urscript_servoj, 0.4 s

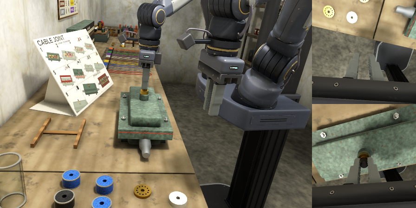R joints -52 59 -24 72 5 63 51, 473 112 160, 1 0 -100, -29 -96 -1, 14. L joints 31 12 5 96 -21 65 -18, 391 435 217, 0 0 -100, 0 -100 0, 18. Torso joints 587. Base. Camera 655 908 427, -25 -89 -38, -97 24 9
servoj([-0.9052, 1.0276, -0.4152, 1.2552, 0.0796, 1.1078, 0.8902]) # right
rq_move(223) # right
servoj([0.5389, 0.2176, 0.0954, 1.6721, -0.3728, 1.1257, -0.3073]) # left
rq_move(213) # left
set_torso([0.587])
set_base([0.000, 0.000, 0.0000])

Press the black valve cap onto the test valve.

servoj([-0.9085, 1.0194, -0.4153, 1.2552, 0.0773, 1.1214, 0.8923]) # right
rq_move(241) # right
servoj([0.5381, 0.2122, 0.0961, 1.6730, -0.3720, 1.1293, -0.3076]) # left
set_base([0.000, 0.000, 0.0001])
